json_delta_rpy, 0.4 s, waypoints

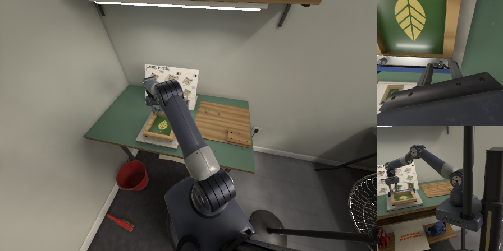R 699 37 75, 0 0 -100, 32 95 0, 40. Base. Camera 10 121 729, 56 -27 -79, -44 -90 0

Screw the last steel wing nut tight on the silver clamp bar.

{"arm": {"position": {"x": 0.1, "y": 0.2, "z": 0.1}, "rotation": {"roll": 0.4, "pitch": 0.0, "yaw": 11.4}, "grip": 0.10}, "base": {"forward": 0.2, "left": 0.0, "turn_left": 0.0}}
